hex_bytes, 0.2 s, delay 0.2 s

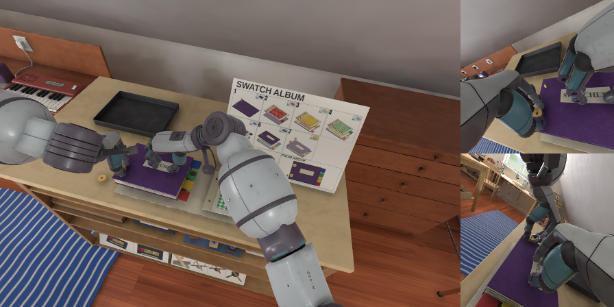R -160 573 415, -28 96 6, -93 -29 22, 26, tips 22 35 153, 30 81 155, 6 82 154. L -288 579 406, 1 100 0, 31 -1 -95, 15, tips 23 -40 153, 34 -75 154, 9 -75 154. Base. Camera 672, 6 77 64, 100 -7 0

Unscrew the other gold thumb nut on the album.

800800800800800800BD68008008008008008008008008007F97F87FD8028008D5DE58008688148077CD8088027C1814800800800
